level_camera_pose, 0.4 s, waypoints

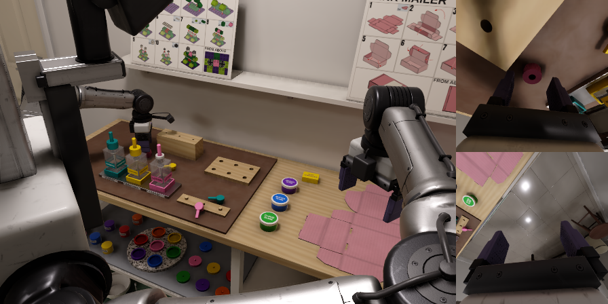R 261 401 528, 0 100 0, 50 0 -87, 94. L -303 667 1191, 0 100 0, 9 0 -100, 60. Base. Camera 728, 0 51 86, 100 -1 0
R565600382500600500550500413094 L424667548500600500509500400060 B500500500

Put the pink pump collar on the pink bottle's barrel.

L424675547500600500509500400055
